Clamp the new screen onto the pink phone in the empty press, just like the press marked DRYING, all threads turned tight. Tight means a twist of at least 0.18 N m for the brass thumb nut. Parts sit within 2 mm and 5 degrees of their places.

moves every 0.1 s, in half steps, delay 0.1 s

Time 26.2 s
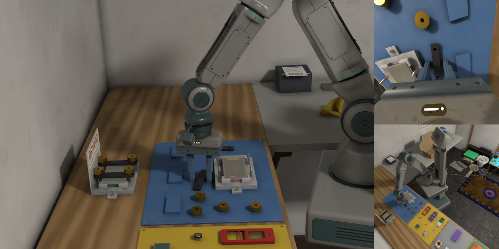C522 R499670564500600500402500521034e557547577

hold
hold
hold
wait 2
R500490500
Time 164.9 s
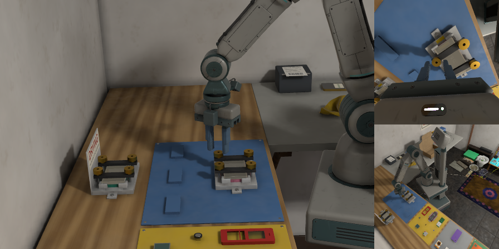C522 R511656579500600500590500456034e576538569

R499494492500402500500
R500500487500394500500
R500500484500390500500
R500500484500390500500
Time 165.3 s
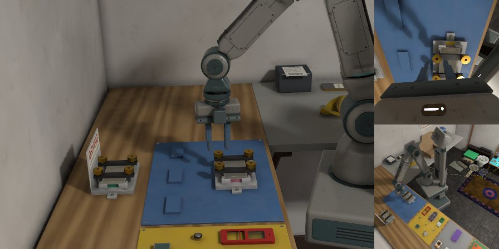C522 R511655577500600500596500529034e577538569

R500500484500390500500
R500500484500390500500
R500500484500390500500
R500500484500390500500
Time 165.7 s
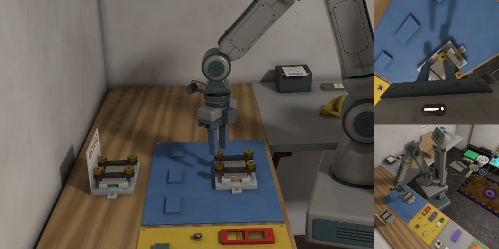C522 R511655573500600499545501589034e577538570

R501500486500390500500
R501500486500390500500
R500500484500390500500
R500500484500390500500
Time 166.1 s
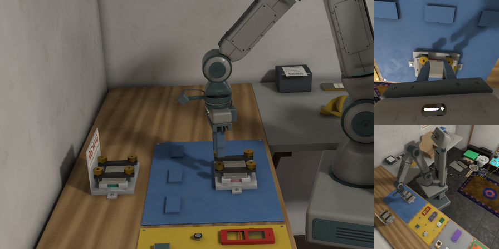C522 R511655570500600499477501597034e578538570

R500500484500390500500
R500500484500390500500e499500512
R500500484502390501500
R500500484502390501500
